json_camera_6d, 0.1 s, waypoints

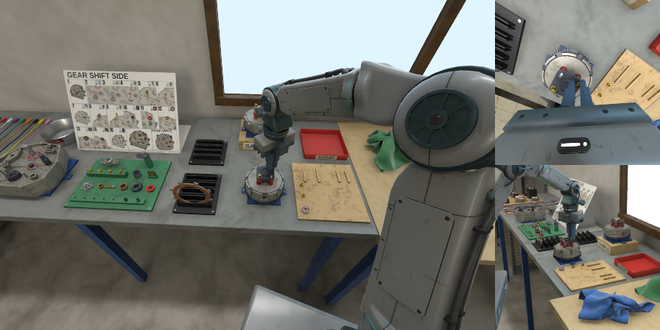R 75 -2 691, 0 69 72, 85 -38 36, 9. Base. Head 21 46. Camera 616, 0 -69 -72
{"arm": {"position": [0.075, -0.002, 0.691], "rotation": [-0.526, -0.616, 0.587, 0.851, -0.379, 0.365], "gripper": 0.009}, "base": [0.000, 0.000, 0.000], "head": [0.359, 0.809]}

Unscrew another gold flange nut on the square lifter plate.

{"arm": {"position": [0.075, -0.001, 0.692], "rotation": [-0.881, -0.347, 0.322, 0.474, -0.640, 0.605], "gripper": 0.000}, "base": [0.000, 0.000, -0.001], "head": [0.356, 0.809]}
